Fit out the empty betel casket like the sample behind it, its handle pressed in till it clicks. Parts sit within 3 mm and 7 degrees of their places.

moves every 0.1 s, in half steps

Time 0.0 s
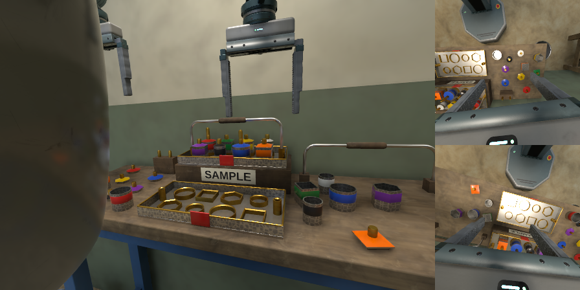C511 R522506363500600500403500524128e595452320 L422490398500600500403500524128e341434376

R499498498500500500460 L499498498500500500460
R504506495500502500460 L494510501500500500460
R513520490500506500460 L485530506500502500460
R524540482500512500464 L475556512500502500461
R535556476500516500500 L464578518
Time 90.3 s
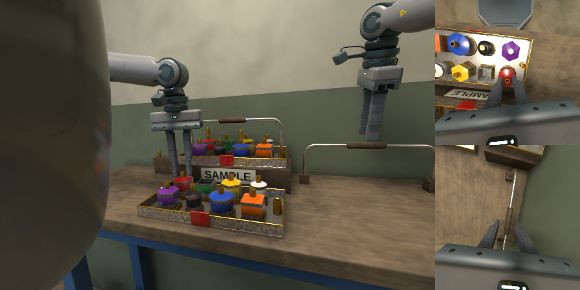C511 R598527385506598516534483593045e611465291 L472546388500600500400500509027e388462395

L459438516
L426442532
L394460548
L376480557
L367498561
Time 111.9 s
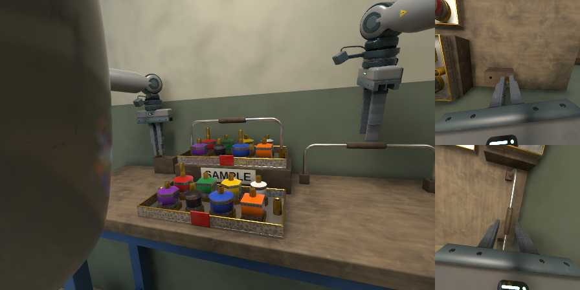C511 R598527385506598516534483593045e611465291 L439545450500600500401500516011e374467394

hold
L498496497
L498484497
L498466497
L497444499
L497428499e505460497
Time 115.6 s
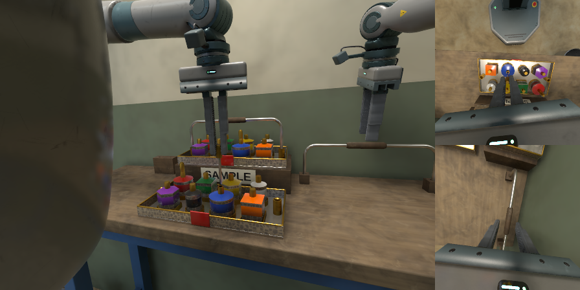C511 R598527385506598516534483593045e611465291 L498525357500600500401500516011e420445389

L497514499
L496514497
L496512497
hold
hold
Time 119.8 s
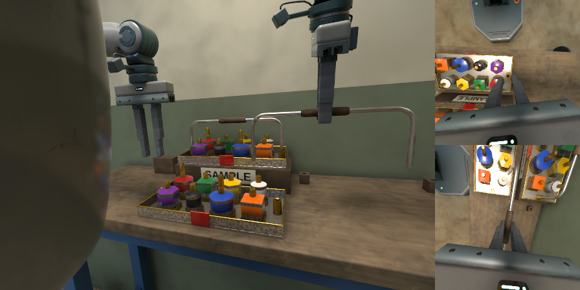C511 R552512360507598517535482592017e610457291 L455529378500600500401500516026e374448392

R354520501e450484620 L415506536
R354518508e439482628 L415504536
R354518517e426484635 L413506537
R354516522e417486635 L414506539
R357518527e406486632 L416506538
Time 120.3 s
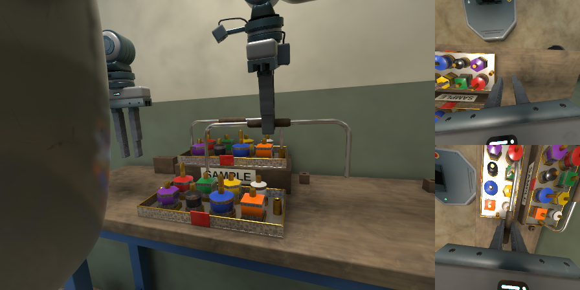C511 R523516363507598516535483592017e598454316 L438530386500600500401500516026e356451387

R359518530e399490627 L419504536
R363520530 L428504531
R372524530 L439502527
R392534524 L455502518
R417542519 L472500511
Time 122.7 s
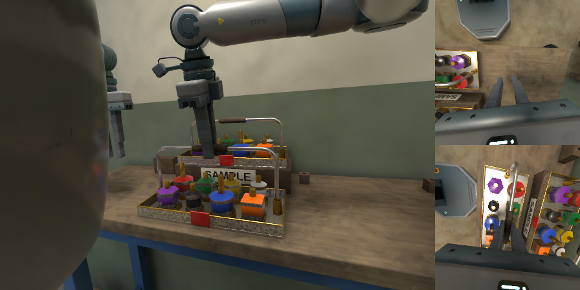C511 R493529371506599516534483592017e572459345 L425531393500600500401500516026e341454381

R501514497503500501500
hold
hold
hold
hold
R499510498
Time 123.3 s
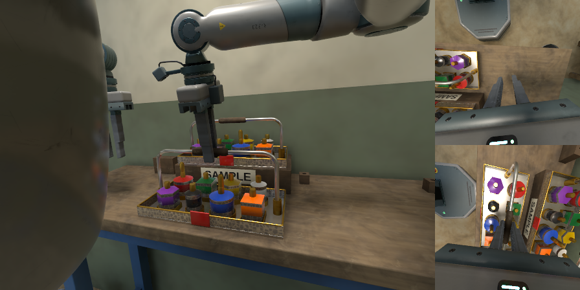C511 R493531371506598517534482592017e572460345 L425531392500600500401500516026e341454381

R501520497
R501524497
R501522497
R501518497
R498516497
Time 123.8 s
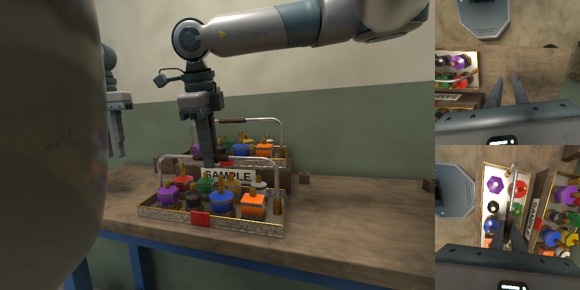C511 R493535371506598517534481592017e572463345 L425531392500600500401500516026e341454381

R499518498
R501520497
R499520498
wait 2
R499512498
R499506498
R499500498
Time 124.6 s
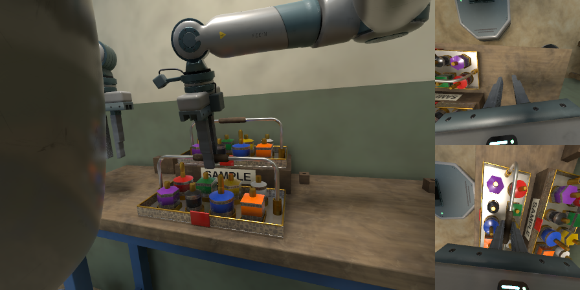C511 R494535370507598518534481592017e572463345 L425531392500600500401500516026e341454381

R499496498e502494499
R499494498e502494499
Re502494499
hold
hold
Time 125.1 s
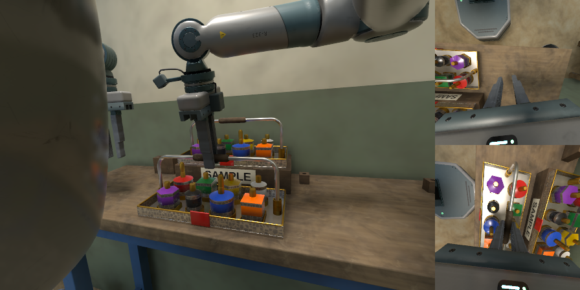C511 R494535370506598518534481592017e572462345 L425531393500600500401500516026e341454381

R501498497500500500500
hold
hold
hold
R501498497500500500515
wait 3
R499498498
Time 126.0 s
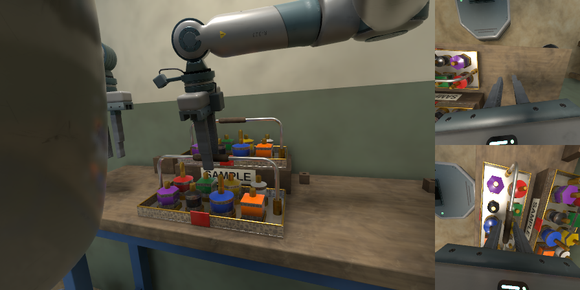C511 R494535370506598518534481592032e572462345 L425531392500600500401500516026e341454381

R497480495498500501500
R498458492
R500428491
R503408489
R515400489
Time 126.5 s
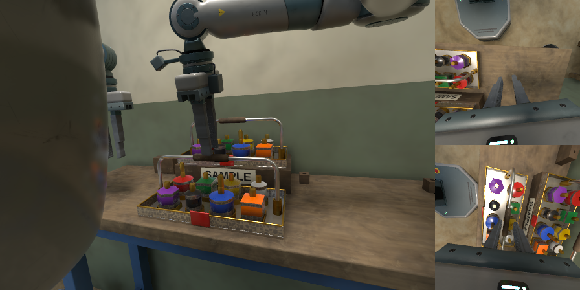C511 R493524369506598517534482592032e573456344 L425531392500600500401500516026e341454381

R527400487
R547414485
R559430483
R557454484
R547472485e536486462
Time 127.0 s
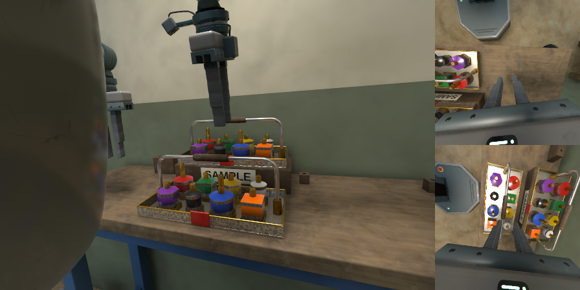C511 R503509367506598517534482592032e580447336 L425531392500600500401500516026e341454381

R527486492
R513492495
hold
hold
hold
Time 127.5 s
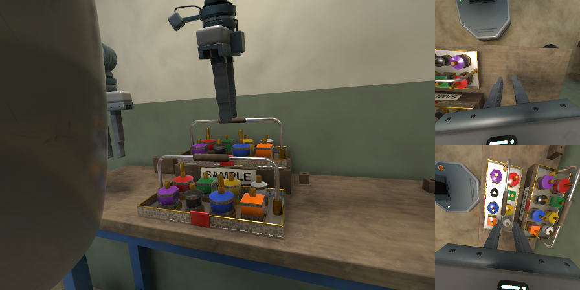C511 R505508366506598517534482592032e583446333 L425531393500600500401500516026e341454381

hold
hold
hold
hold
hold
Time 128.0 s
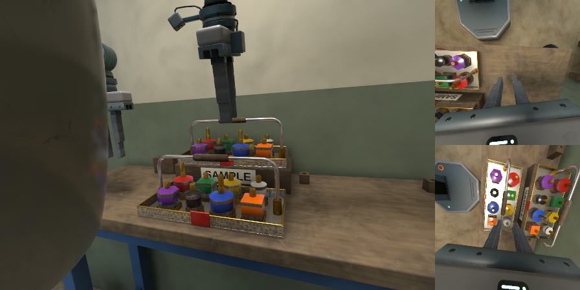C511 R505508366506598517534482592032e583446333 L425531392500600500401500516026e341454381

done
